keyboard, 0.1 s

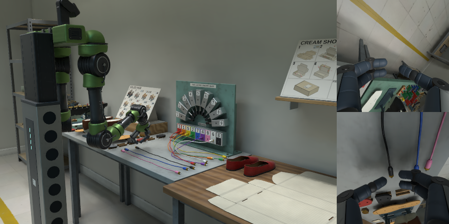R -195 524 1899, -30 95 13, -75 -15 -65, 22, tips 0 -20 130, 12 19 131, -12 19 130. L -915 423 2275, -39 88 26, -84 -46 29, 23, tips 0 20 130, 12 -19 130, -12 -19 130. Base. Camera 564, 0 17 99, 100 1 0

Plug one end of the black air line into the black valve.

R> a2 f8 w2 x1
